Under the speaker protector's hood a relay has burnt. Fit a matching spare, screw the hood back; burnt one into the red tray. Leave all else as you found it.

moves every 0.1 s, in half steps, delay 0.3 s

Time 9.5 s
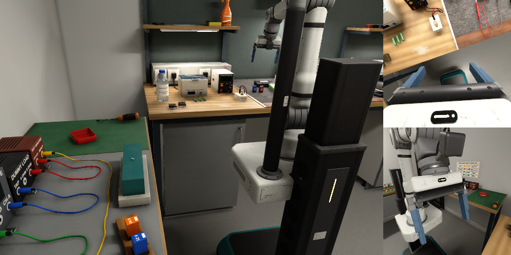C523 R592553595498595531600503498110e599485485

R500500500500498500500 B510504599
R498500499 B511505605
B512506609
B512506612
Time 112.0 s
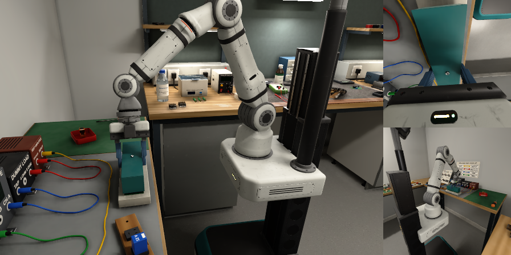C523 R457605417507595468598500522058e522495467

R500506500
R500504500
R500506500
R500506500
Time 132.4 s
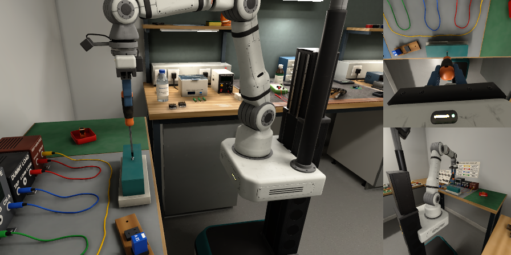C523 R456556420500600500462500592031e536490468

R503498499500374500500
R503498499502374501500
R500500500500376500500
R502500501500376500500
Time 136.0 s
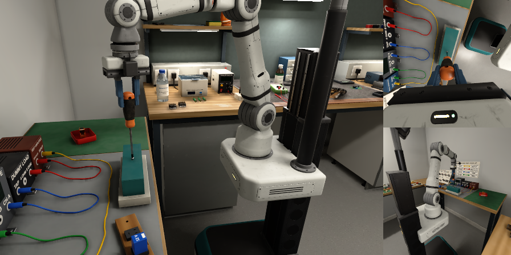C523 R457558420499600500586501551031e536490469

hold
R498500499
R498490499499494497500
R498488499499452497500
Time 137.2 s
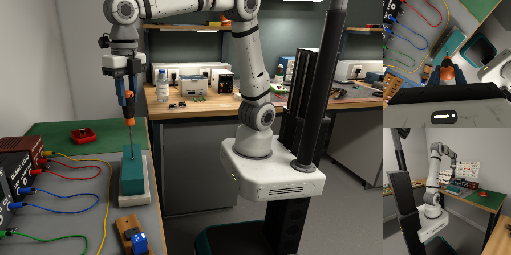C523 R456557420500600500548500588031e536490469

R501500498502374501500
R501500498500376500500
R502500501500376500500
R502498501500374500500
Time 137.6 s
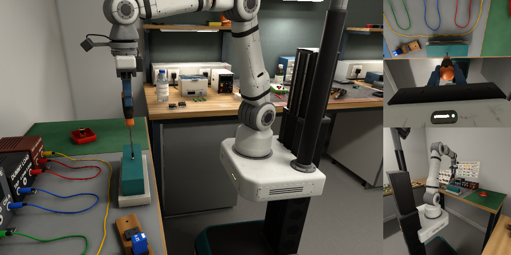C523 R456557420500600500462500592031e535490468

R503498499502374501500
R501500498502376501500
R500500500500376500500
R502500501501374498500
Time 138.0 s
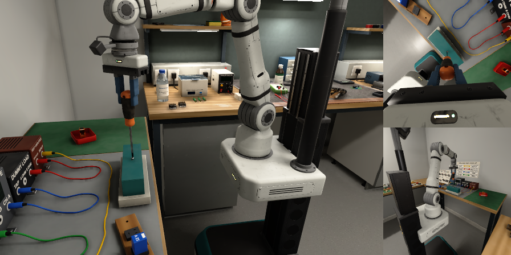C523 R457557420500600500404500529031e536490468

R501498503500374500500
R502500501500374500500
R502500501500376500500
R502500501500376500500
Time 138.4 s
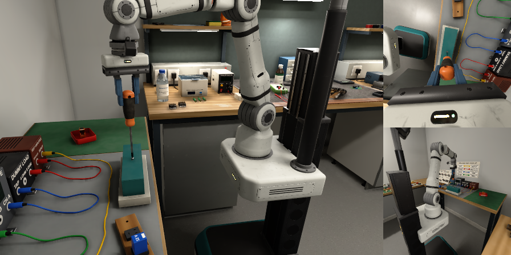C523 R457557419500600500411500454031e536490468

R499502502500382500500
R501508503500424500500
R500514500500478500500
R501512498500544500500
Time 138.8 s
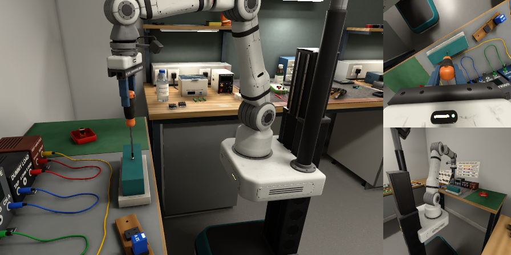C523 R457557420500600500491500400031e536490468

R499510497500594500500
R498510499500620500500
R498510499500626500500
R498510499500628500500
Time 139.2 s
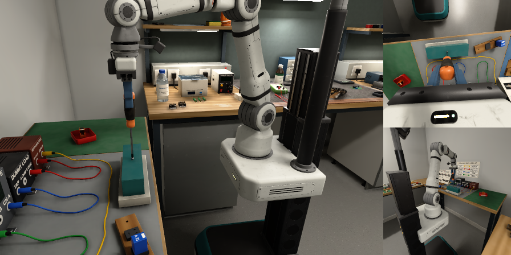C523 R457558420500600500520500402031e536490468

R498510499500628500500
R498510499500628500500
R497510501501628498500
R497510501499626497500
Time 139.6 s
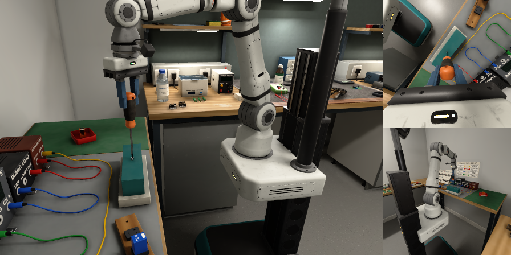C523 R457558420500600500433499426031e536490468

R497510501499626497500
R500510500501628498500
R500510500501628498500
R499510502499628497500
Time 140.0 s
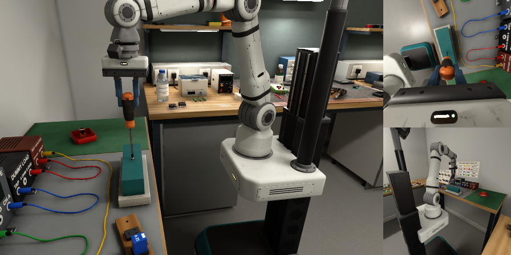C523 R457558420500600500400500505031e536490468

R499510502499628497500
R499510502499628497500
R500510500499626497500
R502510501499626497500
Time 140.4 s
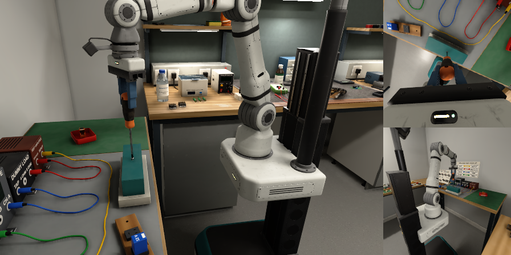C523 R456558420499600500441500581031e536490468

R500510500499628497500
R503510499498628499500
R503510499498628499500
R501510498498626499500
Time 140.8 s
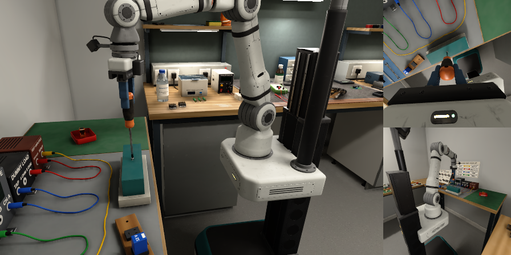C523 R456558420499600500525500597031e536490468

R500510500499618497500
R500510500498578499500
R500510500498534499500
hold
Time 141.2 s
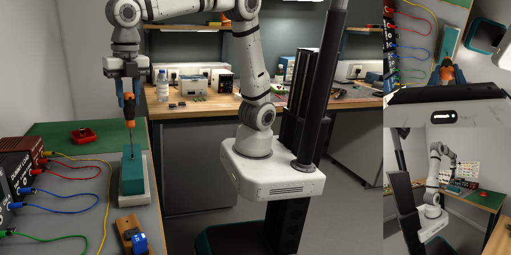C523 R457558420499600500591501541031e536490469

hold
R499498497
R501490498500492500500
R499488497500452500500
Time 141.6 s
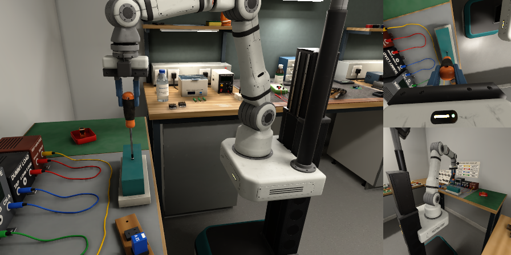C523 R457558421500600500600500508031e536490469

R500492500500406500500
R497498501500382500500
R498500499501376498500
R501500498501374498500
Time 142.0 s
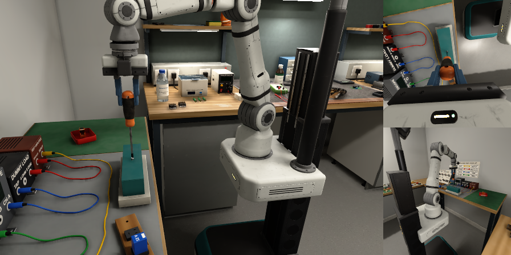C523 R457557420500600500599500513031e536490469

R501500498500374500500
R500500500500376500500
R500498500500376500500
R501498498500374500500
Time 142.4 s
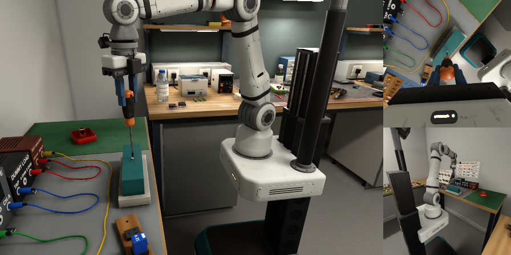C523 R456557420500600500557500582031e535490468

R501500498500374500500
R501500498502376501500
R501500498502376501500
R501498498500374500500
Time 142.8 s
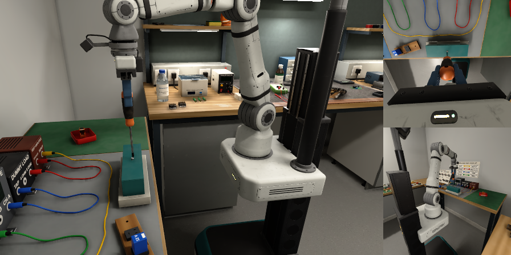C523 R456557420500600500462500592031e535490468

R502498501500374500500
R502500501500376500500
R502500501500376500500
R502500501500374500500
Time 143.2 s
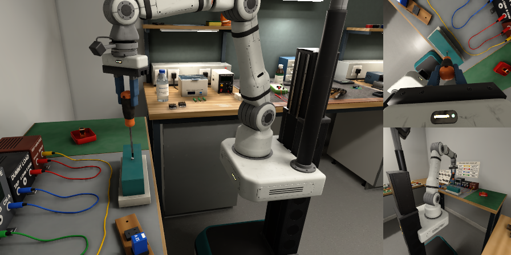C523 R457557419500600500408500539031e535490468

R502498501500374500500
R502498501502374501500
R502500501502376501500
R501502503500376500500
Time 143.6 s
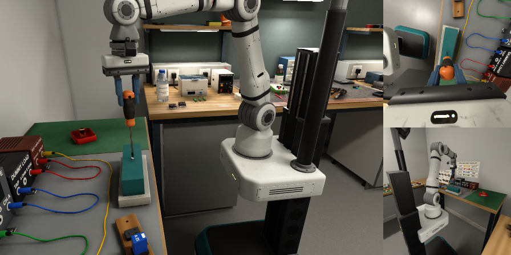C523 R457557420500600500411500454031e536490468

R499502502500382500500
R499508502500424500500
R500514500500478500500
R500512500500544500500
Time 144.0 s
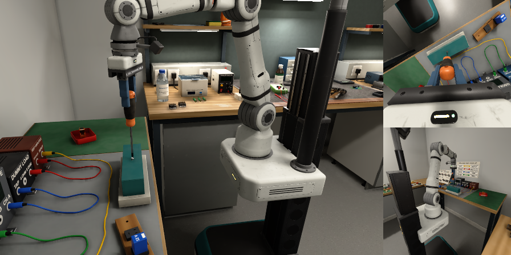C523 R457557420500600500491500400031e536490469

R498510499500594500500
R499510497500620500500
R499510497500626500500
R498510499500628500500
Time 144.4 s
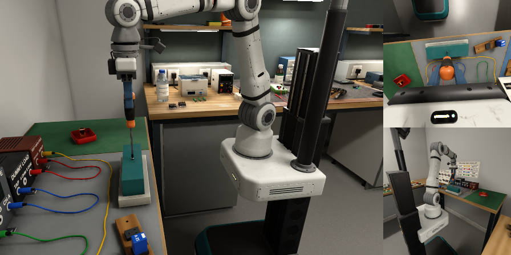C523 R457558420500600500513500401031e536490469

R498510499498628499500
R497510501498628499500
R498510499501626498500
R498510499501626498500
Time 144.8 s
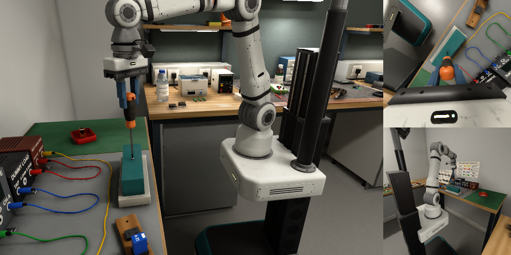C523 R457558420499600500433500426031e536490468

R498510499501628498500
R499510502498628499500
R497510501499628497500
R499510502499628497500
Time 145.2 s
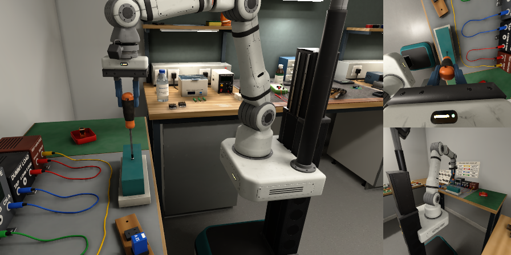C523 R457558420499600500400499494031e536490468

R500510500499628497500
R500510500498626499500
R500510500499626497500
R500510500499628497500
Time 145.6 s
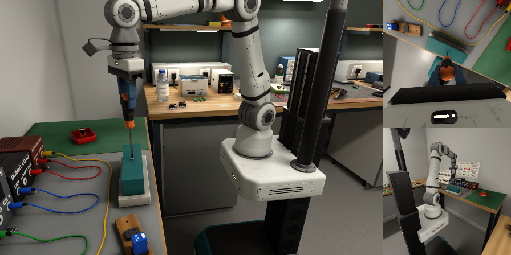C523 R456558420499600500432500574031e535490468

R502510501498628499500
R502510501498628499500
R500510500498626499500
R500510500499626497500
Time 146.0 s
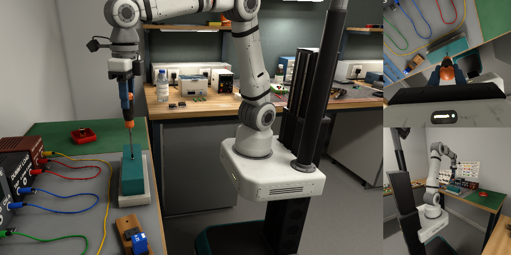C523 R456558420499600500525500597031e535490468

R501510498498620499500
R501510498498578499500
R501510498500532500500
hold
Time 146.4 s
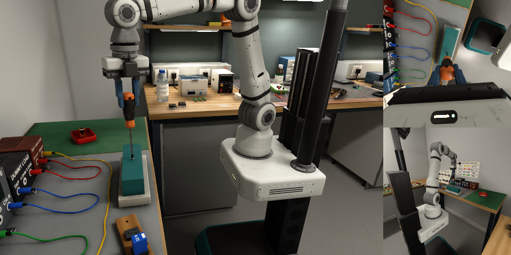C523 R457558420499600500586500551031e536490469

hold
R498498499
R498490499499494497500
R498488499498452499500
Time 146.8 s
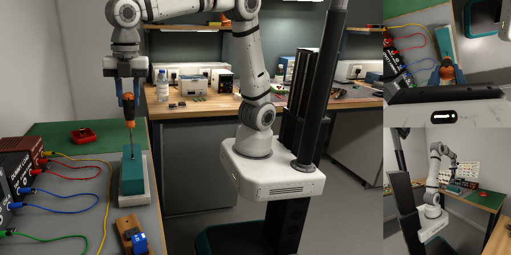C523 R457558420499600500600501509031e536490469

R500492500500406500500
R500498500502382501500
R498500499500376500500
R500500500500374500500
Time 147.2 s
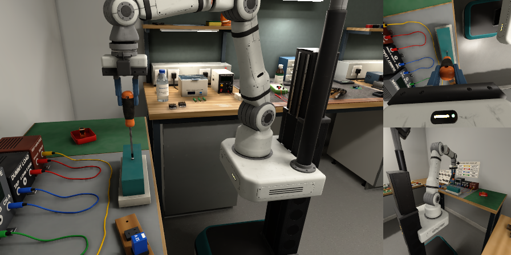C523 R456557420500600500598500521031e536490469

R500498500500374500500
R501500498502376501500
R499500497503376499500
R501500498501374498500
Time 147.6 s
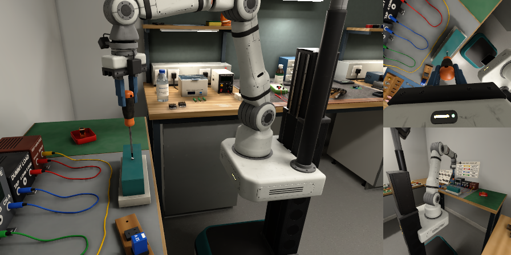C523 R456557420500600500557500582031e536490469

R501498498500374500500
R500498500500376500500
R502498501500376500500
R501500498500374500500
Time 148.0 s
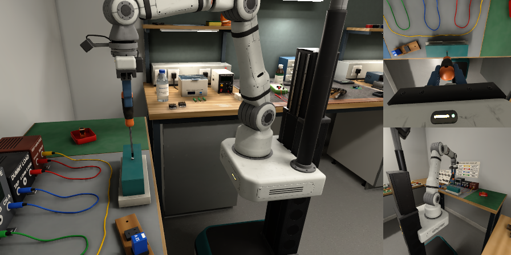C523 R456557420500600500473500596031e535490468

R503500499500374500500
R503500499502374501500
R502500501502376501500
R502500501500376500500
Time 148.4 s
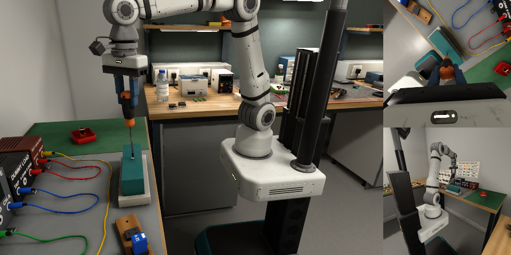C523 R456557420500600500404500529031e535490468

R502498501500376500500
R501498503500374500500
R501500503500374500500
R501502503500374500500
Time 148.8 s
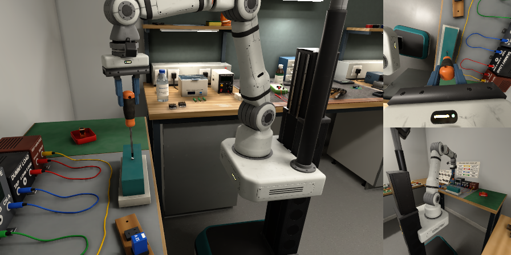C523 R457557420500600500417500444031e536490468

R500502500500384500500
R500508500500424500500
R500514500500478500500
R500512500500544500500
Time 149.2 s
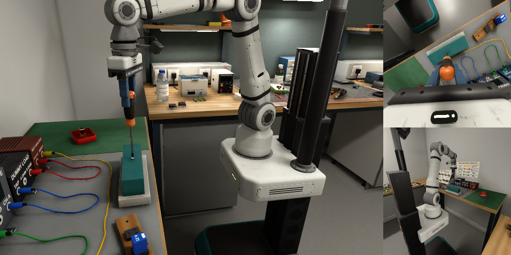C523 R457557420500600500492500400031e536490469

R501510498500594500500
R499508497500620500500
R498508499500626500500
R498508499499628497500
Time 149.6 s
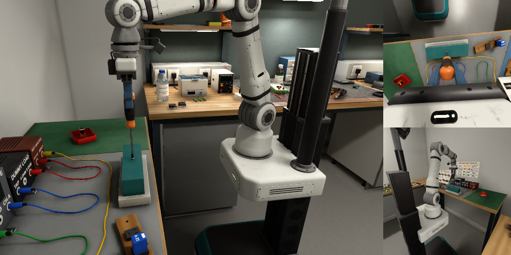C523 R457558420500600500513500401031e536490469

R498508499499628497500
R498508499501628498500
R498508499501628498500
R498508499498628499500
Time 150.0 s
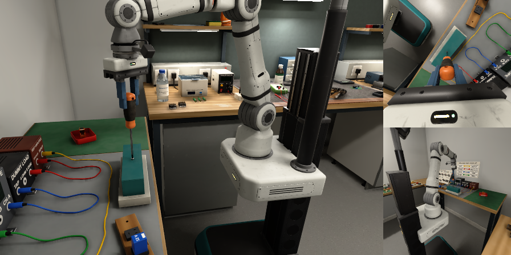C523 R457558420500600500433499426031e536490468

R499510502498626499500
R500508500498626499500
R498508499499628497500
R498508499499628497500
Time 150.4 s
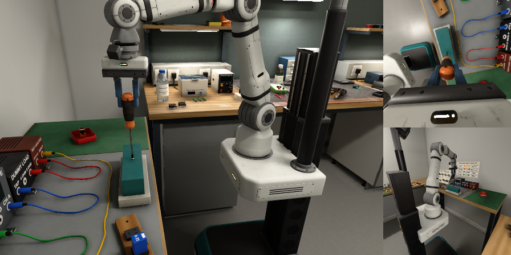C523 R457558420499600500400499505031e536490468

R500508500498628499500
R502508501498628499500
R500508500498628499500
R500508500499626497500
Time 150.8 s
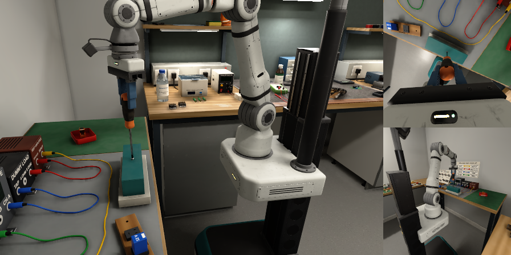C523 R456558420499600500432499574031e535490468

R500508500498626499500
R502508501498628499500
R502508501498628499500
R500508500498628499500
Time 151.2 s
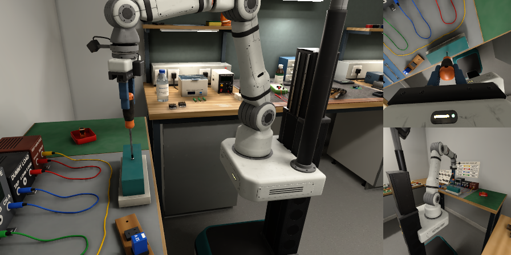C523 R456559420499600501525500597031e535490468

R500508500498618499500
R500508500498578499500
hold
R501508498500508500500
